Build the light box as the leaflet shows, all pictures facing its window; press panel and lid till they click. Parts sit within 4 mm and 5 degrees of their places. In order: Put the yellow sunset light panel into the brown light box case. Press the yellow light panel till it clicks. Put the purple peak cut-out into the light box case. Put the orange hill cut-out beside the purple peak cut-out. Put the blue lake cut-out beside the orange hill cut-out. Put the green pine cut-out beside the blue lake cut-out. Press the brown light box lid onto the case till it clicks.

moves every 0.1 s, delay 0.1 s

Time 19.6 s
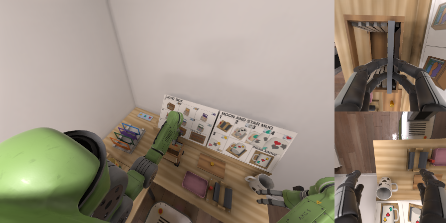C545 R618662261500600500410500544126t518426647i518574647m482574647r482426647e554622224 L506685355499600500544501590007t518511646i518488646m482488646r482511646e470632287 E526545

Lt500499500i500501500m500501500r500499500
L499498499t500501500i500499500m500499500r500501500
L499497499t500501500i500498500m500498500r500501500
L498497499t500502499i500498499m500498499r500501499
L496498498t500502500i500498500m500498500r500502500
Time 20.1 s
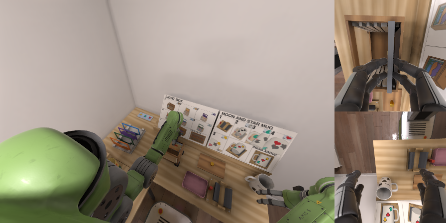C545 R618662261500600500410500544126t518426647i518574647m482574647r482426647e554622224 L506685354499600500544501590011t518513646i518486646m482486646r482513647e470632287 E526545

L495499497t500502500i500498500m500498500r500502500
L494500497t500502500i500498500m500498500r500503500
L494500497t500502500i500498500m500498500r500503500
L494500497t500502500
L495499497
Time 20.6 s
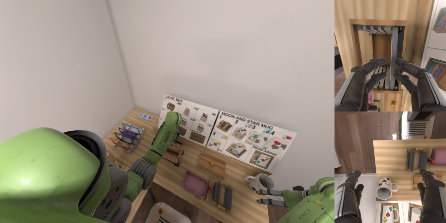C545 R618662261500600500410500544126t518426647i518574647m482574647r482426647e554622224 L504685353499600500544501590017t518516646i518483646m482483646r482516646e469632286 E526545

L495500497
L495501497
L497503498
L498504499
L499505499
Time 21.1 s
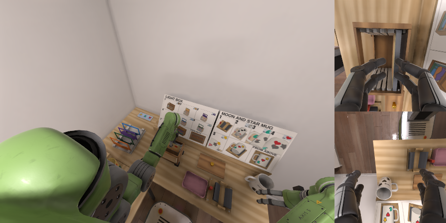C545 R618662261500600500410500544126t518426647i518574647m482574647r482426647e554622224 L502686353499600500544501590018t518517646i518483646m482483646r482517646e468633285 E526545

L499505499
L498506497r500501501
L498508497t500501501
L498510496r500502501
L497512496
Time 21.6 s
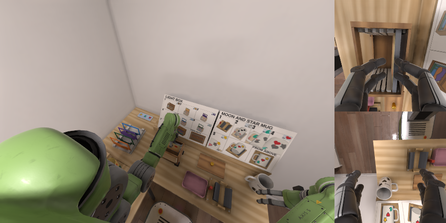C545 R618662262500600500410500544126t518426647i518574647m482574647r482426647e554622224 L502687353500600501544499590018t518516646i518483646m482483646r482516645e467634285 E526545

L497514495r500503502
L497516495t500502502
L497517494t500503502r500504503
L496519493r500505503
L499501501500500500500
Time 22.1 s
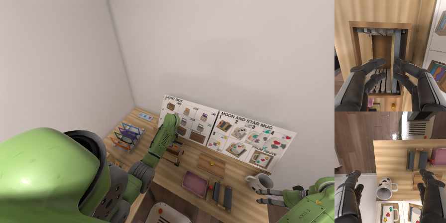C545 R618663262500600500410500544126t518426647i518574647m482574647r482426647e554622225 L502687354500600503544497590017t518516646i518483646m482483646r482515645e467635285 E526545

Lt500504503r500506504
Lt500502501
L499502499t500499499r500503501
hold
hold
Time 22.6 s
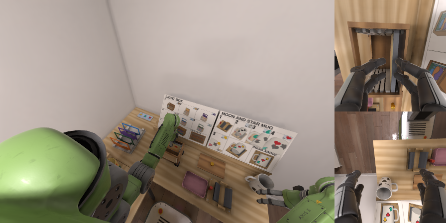C545 R618662262500600500410500544126t518426647i518574647m482574647r482426647e554622224 L502686354501600503544497590020t518518647i518483646m482483646r482516647e467634283 E526545

L499495499t500499500r500504502
L499490499
L499491500r500501500
L499496499r500498499
hold
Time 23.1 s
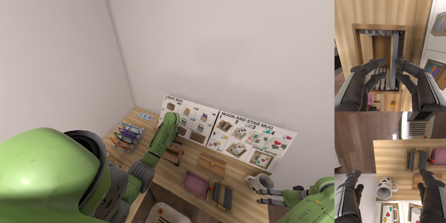C545 R618662261500600500410500544126t518426647i518574647m482574647r482426647e554622224 L502684353500600503544497590018t518517647i518483646m482483646r482520648e467633283 E526545

Lr500498499
L499498499t500502499i500498500m500498500r500501499
L495489501
L488480503t500502500
L473483508499499500500
L457491513
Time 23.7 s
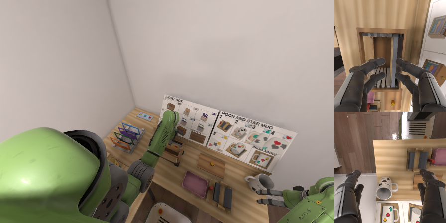C545 R618662261500600500410500544126t518426647i518574647m482574647r482426647e554622224 L499679354500600503544497590022t518519646i518481646m482481646r482519646e466632284 E526545

L448497516499499500500
L447499517500499500500
L447500517500498500500
L447500516
L447499516500499501500
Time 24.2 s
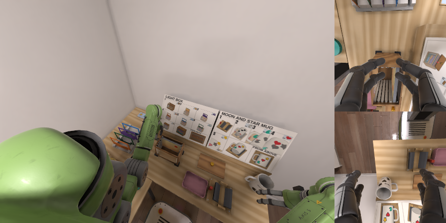C545 R618662261500600500410500544126t518426647i518574647m482574647r482426647e554622224 L474677362501600502542498591023t518520647i518481646m482481646r482520646e460630287 E526545

L447499516500499501500
L448500516500498501500
L448500516
L447499516500499501500
L447499516500499501500
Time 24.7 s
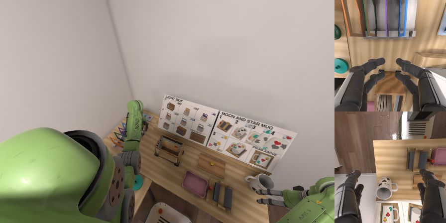C545 R618662261500600500410500544126t518426647i518574647m482574647r482426647e554622224 L446677372501600501539499592023t518520647i518481646m482481646r482520646e453627295 E526545

L448499516500498501500
L449500516
L452506515500499501500
L459513512
L474518507
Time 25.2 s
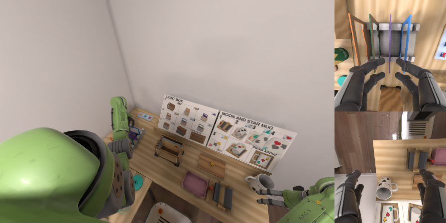C545 R618662261500600500410500544126t518426647i518574647m482574647r482426647e555622224 L419679380501600499537500593023t518520647i518481646m482481646r482520646e441622307 E526545

L489519503
L499512500
hold
hold
hold
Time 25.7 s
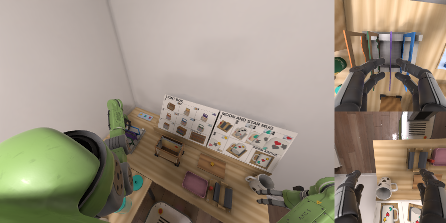C545 R618662261500600500410500544126t518426647i518574647m482574647r482426647e555622223 L412686383500600499537500593023t518520647i518481646m482481646r482520646e438622310 E526545

R500500499
hold
L500502499t500495500i500504500m500504500r500495500
L500507499500499500500
L500509499t500495500i500504500m500504500r500495500
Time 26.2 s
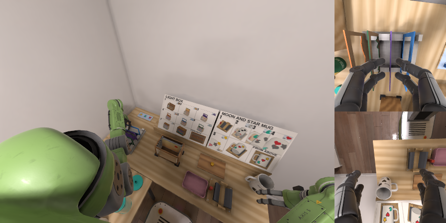C545 R618662261500600500410500544126t518426647i518574647m482574647r482426647e555622224 L412686383500600500537500593021t518518647i518482646m482482646r482519646e438622310 E526545

L500509499t500495500i500504500m500504500r500495500
L500506499t500495500i500504500m500504500r500495500
L500502499t500495500i500504500m500504500r500495500
Lt500495500i500504500m500504500r500495500
Lt500495500i500504500m500504500r500495500
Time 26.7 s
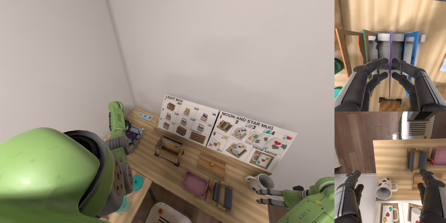C545 R618662261500600500410500544126t518426647i518574647m482574647r482426647e555622224 L411690383500600500536500593006t518510647i518488646m482488646r482511647e438624310 E526545

Lt500496500i500504500m500504500r500495500
Lt500500499i500502500m500502500r500496500
Lt500495497i500507497m500507497r500493497
Lt500489495i500514493m500514493r500487493
Lt500486493i500520490m500519490r500481489
L500492499i500519490r500482490
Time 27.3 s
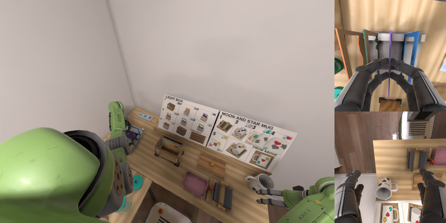C545 R618662261500600500410500544126t518426647i518574647m482574647r482426647e555622224 L412690383500600500536500593000t518505646i518491646m482491646r482505646e438624310 E526545

L500481499r500483491
L500467499t500488494
L501455498
L502447498
L503444498
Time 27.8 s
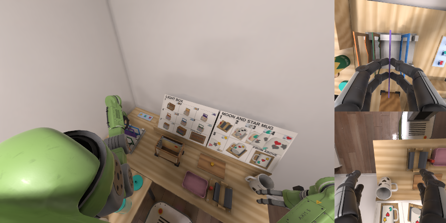C545 R618662261500600500410500544126t518426647i518574647m482574647r482426647e555622224 L412675383500600500536500593000t518505646i518492646m482492646r482505646e438620310 E526545

L512449495
L525457490
L538470485499501499500
L547484482499502500500
L552495480498502500500
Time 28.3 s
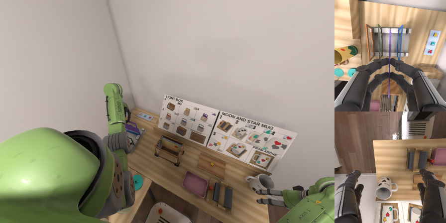C545 R618662261500600500410500544126t518426647i518574647m482574647r482426647e555622224 L423653378500600501537499593000t518505646i518492646m482492646r482505646e442611307 E526545

L553499480
L553500480499501499500
L552500480499502499500
L552501480
L552501480499502499500
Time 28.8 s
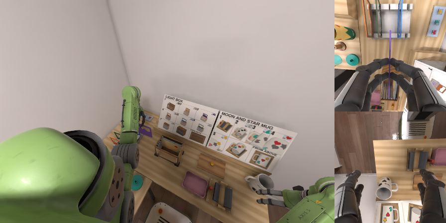C545 R618662261500600500410500544126t518426647i518574647m482574647r482426647e554622224 L451653368499600500540500592000t518505646i518492646m482492646r482505646e453614296 E526545

L552501480
L553500480499501500500
L553500480499501500500
L552500481499502499500
L550501481
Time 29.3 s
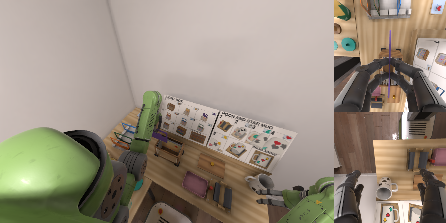C545 R618662262500600500410500544126t518426647i518574647m482574647r482426647e554622224 L479653358499600499542501591000t518505646i518492646m482492646r482505646e461616288 E526545

L549501481500501499500
L540502484500501499500
L527505489
L514506494e504502500
L505504497e501499500
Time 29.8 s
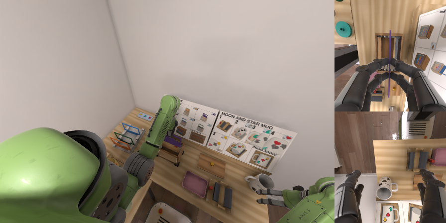C545 R618663262500600500410500544126t518426647i518574647m482574647r482426647e554622224 L499655351499600499543501590000t518505646i518492646m482492646r482505646e467618286 E526545

hold
hold
hold
hold
hold
L499501500500501500500
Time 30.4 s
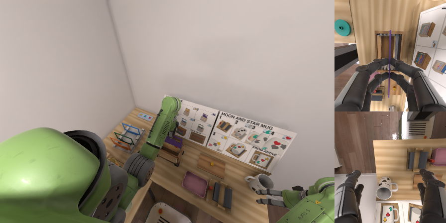C545 R618663262500600500410500544126t518426647i518574647m482574647r482426647e554623224 L500656351500600499543501590000t518505646i518492646m482492646r482505646e468618286 E526545

L499503500
L499504499501500501500
L499505499
Re500501500 L499505499500500500500e500500499
L499504499e499499499
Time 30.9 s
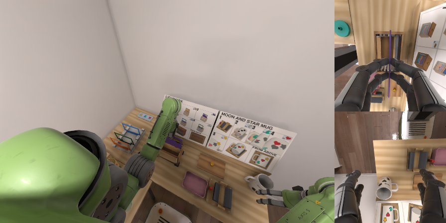C545 R618663261500600500410500544126t518426647i518574647m482574647r482426647e554623224 L500659351499600500544501590000t518505646i518492646m482492646r482505646e468620285 E526545

L500504499e500501499
L500504499e500503500
L499504499e500504500
L499504499e500504500
Le500501500
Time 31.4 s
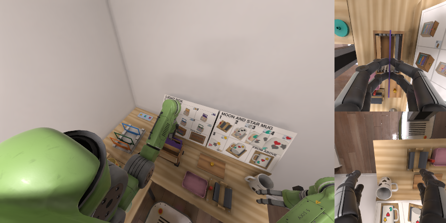C545 R618663262500600500410500544126t518426647i518574647m482574647r482426647e554623224 L500661351499600499544501590000t518505646i518492646m482492646r482505646e467620285 E526545

hold
L499500499
hold
L499501499
L499510499
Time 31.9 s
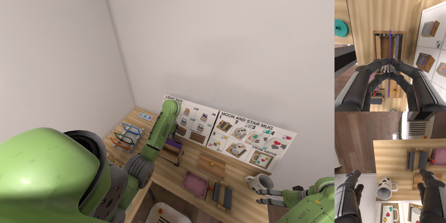C545 R618663262500600500410500544126t518426647i518574647m482574647r482426647e554623224 L500661351499600499544501590000t518505646i518492646m482492646r482505646e467620285 E526545

L499522499
L499530500
L499534500
L499535499
L499534499
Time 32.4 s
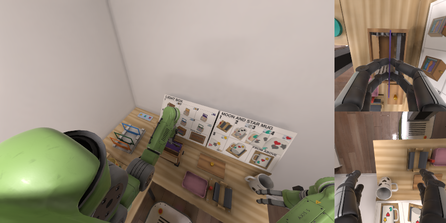C545 R618663262500600500410500544126t518426647i518574647m482574647r482426647e554623224 L500676351499600499544502590000t518505646i518492646m482492646r482505646e467627284 E526545

L499529499
L499522499
L499512498
hold
hold
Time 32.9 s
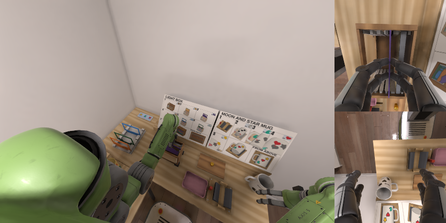C545 R618663261500600500410500544126t518426647i518574647m482574647r482426647e554623224 L500687351499600499544501590000t518505646i518492646m482492646r482505646e466634283 E526545

hold
Lt500492496i500515492m500514493r500487493
L500498499t500497499i500505498m500505498r500496498
Lt500501500i500499500m500499500r500501500
L499496500t500501500i500499500r500501500
L497487500t500501500i500498500m500498500r500501500
L493478500t500502500i500498500m500498500r500502500
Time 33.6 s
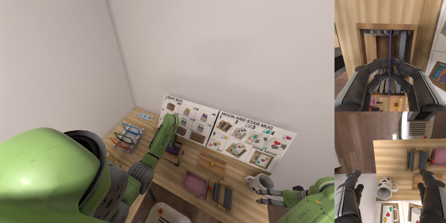C545 R618663262500600500410500544126t518426647i518574647m482574647r482426647e554623224 L500687351499600499544501590001t518507646i518490646m482490646r482507646e466634283 E526545

L479477501t500507500i500495500m500494500r500507500
L463482502500499500500t500511500i500491500m500490500r500511500
L452491503i500493500m500493500
L448497504500499500500r500506500
L447500504t500502500
